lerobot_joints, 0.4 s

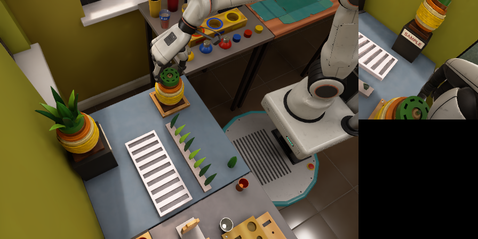R joints 40 9 109 26 50 -84, 552 -267 178, -1 1 -100, 99 10 -1, 41, tips 21 23 176, 20 107 178, 9 64 89, -14 61 80, -31 59 73. Torso joints 461. Base. Camera 793 313 982, -22 -43 -88, -92 39 4
{"j1.pos": 39.9, "j2.pos": 8.7, "j3.pos": 108.7, "j4.pos": 26.3, "j5.pos": 50.0, "j6.pos": -83.6, "grip.pos": 30, "thumb_x.pos": 20.9, "thumb_y.pos": 23.4, "thumb_z.pos": 176.4, "index_x.pos": 20.5, "index_y.pos": 106.6, "index_z.pos": 177.8, "middle_x.pos": 8.9, "middle_y.pos": 64.0, "middle_z.pos": 89.0, "ring_x.pos": -13.9, "ring_y.pos": 60.8, "ring_z.pos": 79.6, "little_x.pos": -31.0, "little_y.pos": 59.4, "little_z.pos": 72.6, "t1.pos": 461.3, "forward.pos": 0.0, "left.pos": 0.0, "turn_left.pos": 0.0}

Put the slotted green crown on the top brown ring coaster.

{"j1.pos": 39.9, "j2.pos": 8.8, "j3.pos": 108.8, "j4.pos": 26.3, "j5.pos": 50.0, "j6.pos": -83.6, "grip.pos": 32, "thumb_x.pos": 20.6, "thumb_y.pos": 20.9, "thumb_z.pos": 176.6, "index_x.pos": 20.4, "index_y.pos": 108.9, "index_z.pos": 178.0, "middle_x.pos": 8.9, "middle_y.pos": 64.0, "middle_z.pos": 88.9, "ring_x.pos": -14.3, "ring_y.pos": 60.6, "ring_z.pos": 79.0, "little_x.pos": -30.4, "little_y.pos": 59.3, "little_z.pos": 72.6, "t1.pos": 461.3, "forward.pos": 0.0, "left.pos": 0.0, "turn_left.pos": 0.0}
